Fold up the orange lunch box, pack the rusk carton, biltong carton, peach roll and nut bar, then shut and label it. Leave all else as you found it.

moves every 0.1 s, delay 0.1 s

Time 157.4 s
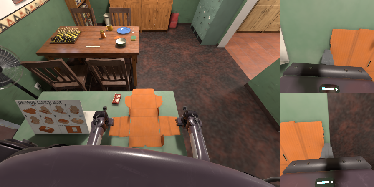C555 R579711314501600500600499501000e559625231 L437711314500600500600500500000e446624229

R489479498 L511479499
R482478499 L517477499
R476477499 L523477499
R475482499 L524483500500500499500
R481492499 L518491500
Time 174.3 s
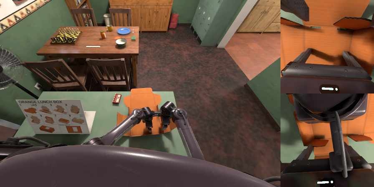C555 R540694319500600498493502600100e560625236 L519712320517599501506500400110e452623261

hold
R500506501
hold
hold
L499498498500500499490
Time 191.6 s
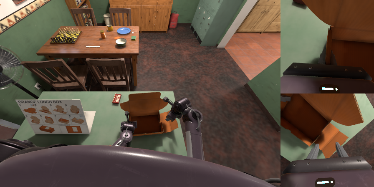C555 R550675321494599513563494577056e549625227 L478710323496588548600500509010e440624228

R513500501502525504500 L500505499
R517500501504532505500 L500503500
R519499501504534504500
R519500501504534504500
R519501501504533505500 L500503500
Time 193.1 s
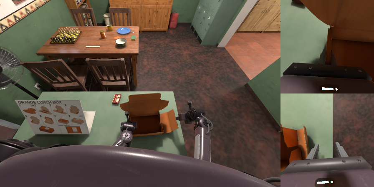C555 R574697324489596525599509508056e552625229 L478710322496588547600501508009e439623227

R459486496
R462484496
R465487497
R466492497
R465499497499500505500
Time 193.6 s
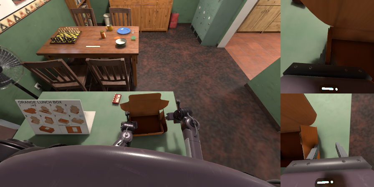C555 R554690323490596525599509507056e549625221 L478710322496588547600500508009e440624228

R464505497499500510500
R465510497499500511500e481498504
R466513497500499508500e493499502
R475515502507500500500e515501491
R484516507515502491500e536502483
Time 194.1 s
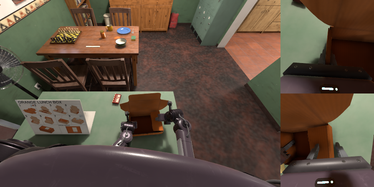C555 R535694322477594526597522508056e543624221 L478710322496588547600500509009e440624227

R493519508516502486500
R499522507513501486500
R501524507509501491500
R501522508507501496490
R503515505505500499484
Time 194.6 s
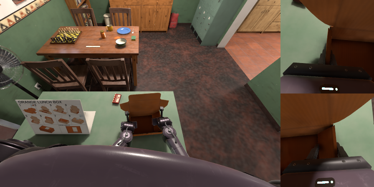C555 R532705327496588547600501507056e558625219 L478710322496588547600501509009e440624228

R507506502502500500468
R510501501
R510500500500500500490
R506499500500499500490
R507499500500500499490
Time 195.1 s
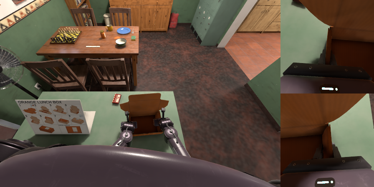C555 R536708328495587550600501508028e559625220 L478710322496588547600501508009e440624228

R506499501500501499490
R504499501500501499475
hold
hold
hold
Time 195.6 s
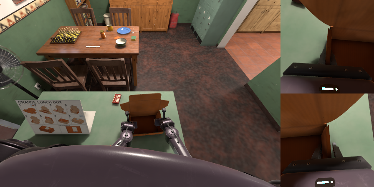C555 R537708328496587549600501508035e559625220 L479710322496588547600500508009e440624228

hold
hold
hold
R499500499500500500500 L500500499500500500500
R497500499
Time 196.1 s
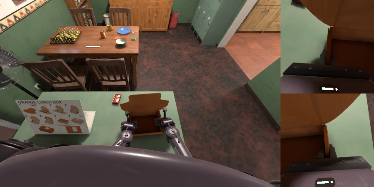C555 R538707328495587550600501507009e559625220 L478710322496588547600500508009e440624228

hold
hold
hold
R500499499500500500500
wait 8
R497503499
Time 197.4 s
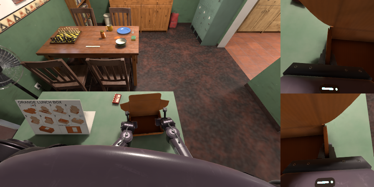C555 R539707328496587550600500508009e560625219 L479710322496588546600500508009e440623227

R496508499500500501500
R495512498
R496515497499500501507
R496517496 L501500501
R496517495
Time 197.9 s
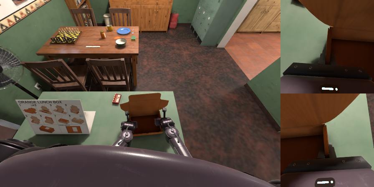C555 R538708329496586550600500508010e559625221 L479710322496589546600500509009e440624229

R497516495
R497517495
R497518495
R497519495
hold
